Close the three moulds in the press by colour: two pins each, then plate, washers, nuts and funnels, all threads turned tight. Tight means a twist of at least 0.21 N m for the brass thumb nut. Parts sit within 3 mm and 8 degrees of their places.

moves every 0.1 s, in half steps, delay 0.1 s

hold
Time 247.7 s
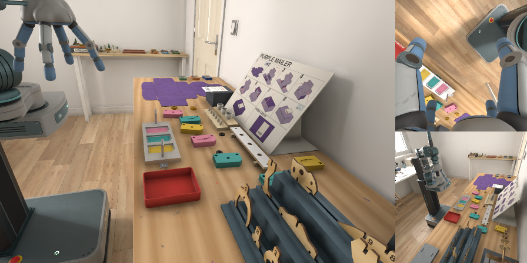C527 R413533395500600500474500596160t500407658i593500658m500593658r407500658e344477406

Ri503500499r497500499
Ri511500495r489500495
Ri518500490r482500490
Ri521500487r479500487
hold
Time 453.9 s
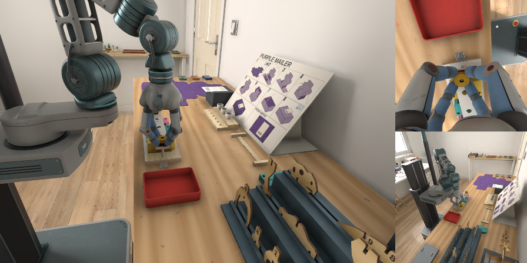C527 R478578387500600500439500579026t500479658i524500658m500524657r479500658e421475409

R498500500500618500500t500504498i490500496m500491497r506500497
R498500500500618500500t500508496i483500493m500486495r511500494
R500500500500618500500t500511495i482500492m500485494r515500493
R500500502500618500500
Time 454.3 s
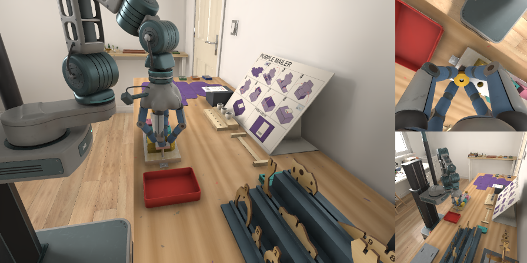C527 R478578387500600500521500598023t500479658i522500657m500522657r480500657e423475414

R500500502500618500500r514500493
R500498502502618500500
R500498502502618500500i484500493
R500500502500616500500
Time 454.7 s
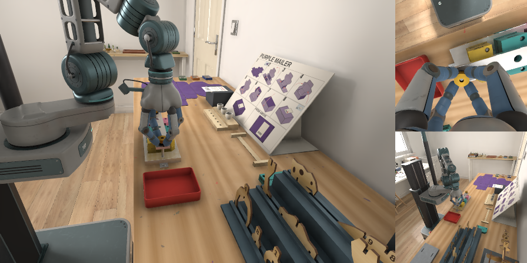C527 R478578386500600500588500548023t500479657i522500657m500521657r480500657e424475415

R503500504500616500500
R503498504500618500500
R503498504500618500500
R503500504500618498500
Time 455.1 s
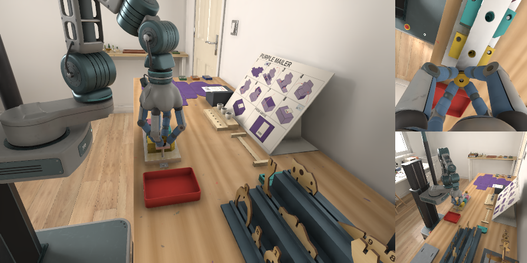C527 R478578387500600500597500475023t500480657i522500657m500521657r480500657e424475415

R504500501500618498500
R504498501502616498500
R504498501502616500500
R504500501500618500500
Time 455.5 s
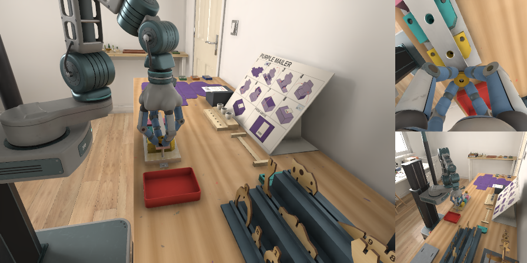C527 R478578387500600500535500406023t500480657i522500657m500521657r480500657e424475416

R504500501500618500500
R504498501500618498500
R504498499500618498500
R504498499500618498500
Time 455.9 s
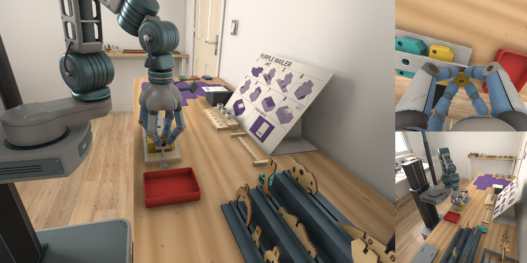C527 R478578387500600500462500408023t500480657i522500657m500522657r480500657e424475416

R504500499500618500500
R504500499500618500500
R504498499500618500500
R502498500500616498500
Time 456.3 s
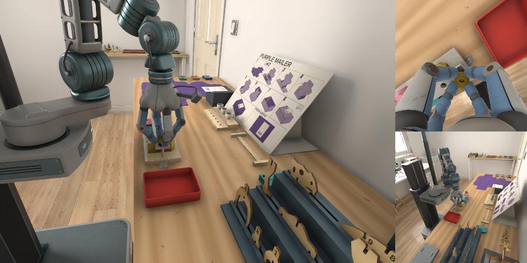C527 R478578387500600500402500479023t500480657i522500657m500522657r480500657e424476416

R502500498500584498500
R502500500500538500500
hold
hold
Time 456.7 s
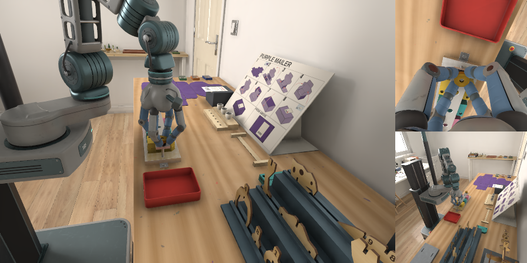C527 R478579387500600500404500527023t500480657i522500658m500522657r480500657e424476416

R502498500500488500500t500509496i486499494m501487494r512499494
R502498498500472500500t500504498i494500497m500494497r506500497
R502498498500436498500t500499500i501500500m500501500r499500500
R502500498500402498500t500497500i503500500m500503500r497500500
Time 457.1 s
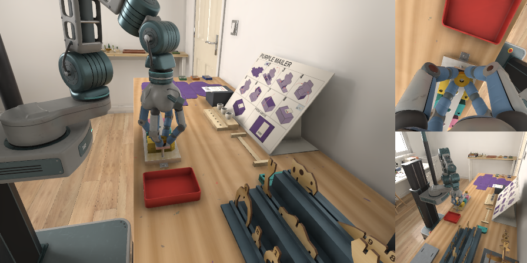C527 R478578387500600500402500518023t500480657i522500658m500522657r480500657e425476416

R502500498500384500500t500495500i504500500m500504500r496500500
R500500500500382500500i504500500
R500500500500382500500i502500500
R498500500500382500500i501500500r499500500
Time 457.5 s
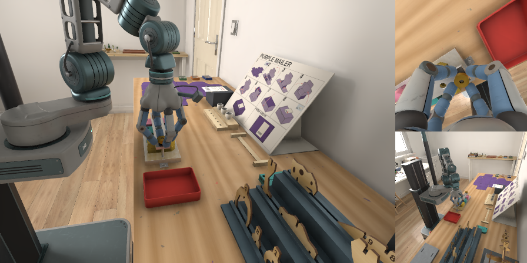C527 R479578387500600500417500445032t500475657i526500658m500526657r476500658e424475416

R500500500500382500500m500499500e501502506
R500500500500382500500t500499500r499500500
R498500500500382500500r499500500
R502500498500382500500m500501500
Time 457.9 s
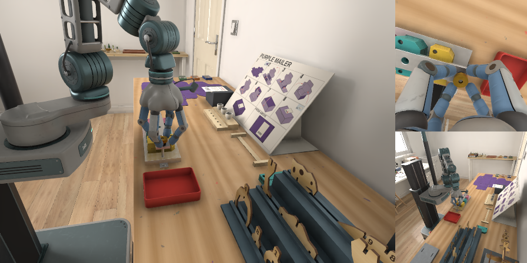C527 R478578387500600500498500400033t500474657i527500658m500526657r474500658e424476416

R500500500500382500500m500501500
R498500502498382500500
R500500500500382500500
R502500498500382500500
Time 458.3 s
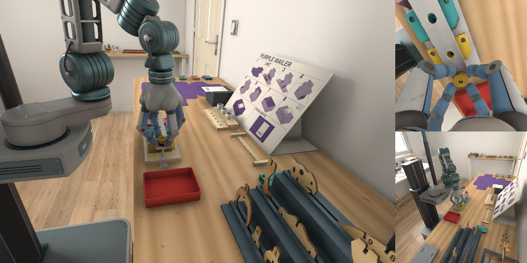C527 R478578387500600500567500426034t500473657i527500658m500527657r474500658e424475416

R500500500500382500500
R500500500500382500500
R500500500500382500500
R500500500498382500500
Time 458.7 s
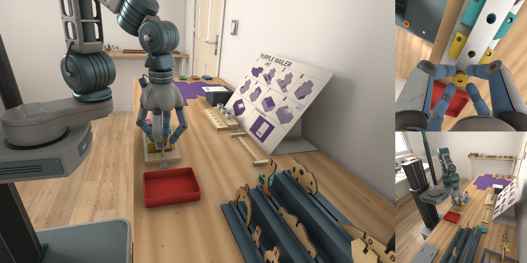C527 R478578387500600500600500502034t500473657i527500658m500527657r474500658e424475415

R500500500498382500500
R500500500500382500500
R500500500500382500500
R500498500500382500500
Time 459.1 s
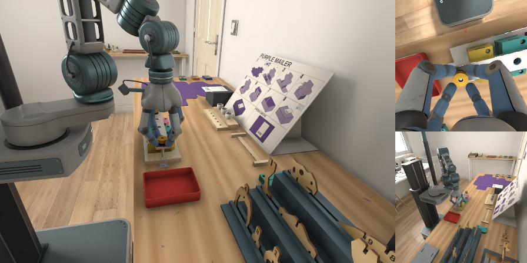C527 R478578387500600500564500577034t500473657i527500658m500527657r474500658e424475414

R500500500500382500500e500500500
R500500500500382500500
R500500500498382500500
R500500500498388500500
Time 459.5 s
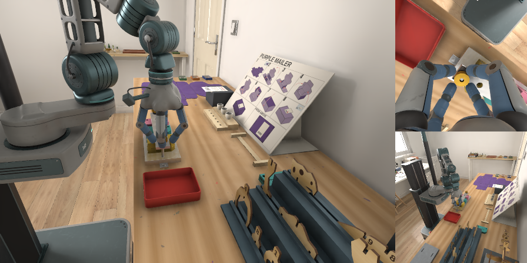C527 R478578387500600500473500596034t500473657i527500658m500527657r474500658e423475413

R500500500500416500500
R500500500500444500500
R500500498500460500500
R500500500500464500500
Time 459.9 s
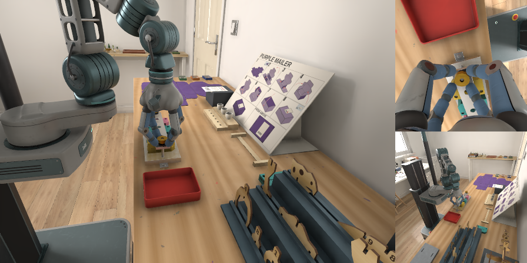C527 R478578387500600500426500567034t500473657i527500658m500527657r474500658e422475412

R500500500500464500500e494500489
R500498500500464500500e483504467
R500500498500474500500e482504461
hold
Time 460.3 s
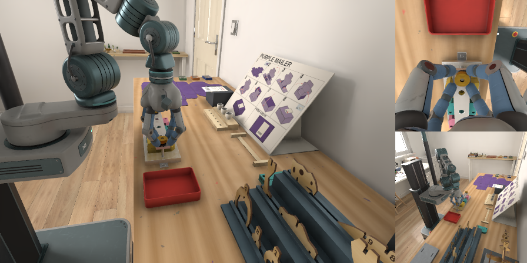C527 R479578387500600500412500548034t500473657i527500658m500527657r474500658e421476409

hold
hold
R500500500502510500500t500502500i497500500m500498500r503500500
R500500500500528500500t500505500i494500500m500496500r505500500
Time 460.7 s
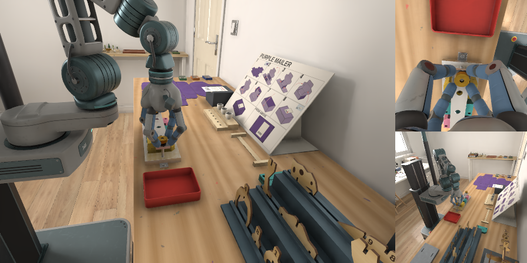C527 R478578387500600500410500543034t500473657i527500658m500527657r474500658e420476406

R500500500500564500500m500496500r505500500
R500500500500598500500t500505500i494500500m500496500r505500500
R500500502500614500500t500505500i500500499m500495500r505500500e517496535
R500500502500618500500t500501500i497500499m500499500r502500500e521496543
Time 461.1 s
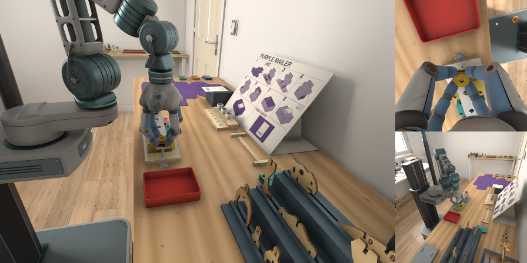C527 R478578387500600500436500577026t500478658i523500658m500524657r478500658e420476408

R500500502500618500500t500504498i491500496m500493497r507500497
R500500500500618500500t500508495i484500493m500489494r512500493
R500500500500618500500t500511494i481500491m500486492r515500491
R500500502500618500500m500486493r515500492
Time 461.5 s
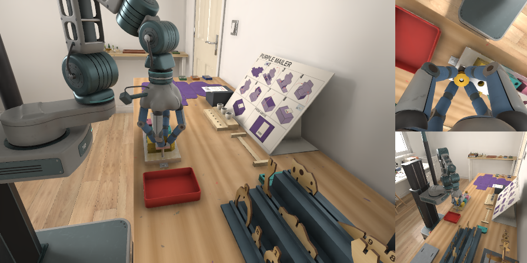C527 R478578387500600500517500599024t500479657i523500658m500522657r480500658e423475414

R500498502500616500500i483500492m500487494r514500493
R500498502500618500500t500509496
R502498502500618500500
R502498502502618500500
